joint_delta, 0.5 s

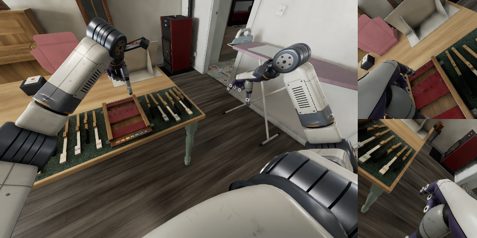R joints -12 63 49 117 73 -95 6, 398 -505 963, 0 0 -100, 100 0 0, 72, tips 15 -12 123, 16 105 124, 6 44 75, -10 40 68, -22 38 63. L joints 84 -4 -57 69 36 -99 54, 646 -79 1015, 0 0 -100, -100 0 0, 72, tips 15 12 123, 16 -105 124, 6 -44 74, -10 -40 66, -21 -39 60. Torso joints 589. Base. Camera 120 -40 1301, 60 -34 -72, -49 -87 0

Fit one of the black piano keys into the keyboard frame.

R522494472474493513507499t500500500i500500500m500500499r500500499l501500497 L501499500498500500499499t500500500i500500500m500500501r499500501l500500500 T499 B500500500
